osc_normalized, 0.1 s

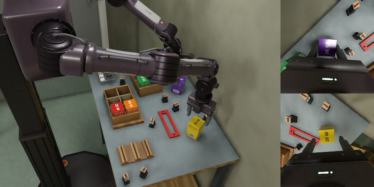R 598 -196 940, 0 0 -100, 56 -83 0, 80. L 635 103 902, 20 -20 -96, -72 -70 0, 55. Base. Camera 120 -866 1867, 21 68 -71, 96 -29 1

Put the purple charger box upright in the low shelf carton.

[0.000, 0.000, 0.000, 0.000, 0.000, 0.000, -0.46, 0.004, 0.003, 0.043, 0.000, 0.000, 0.000, 0.04, 0.000, 0.000, 0.000]
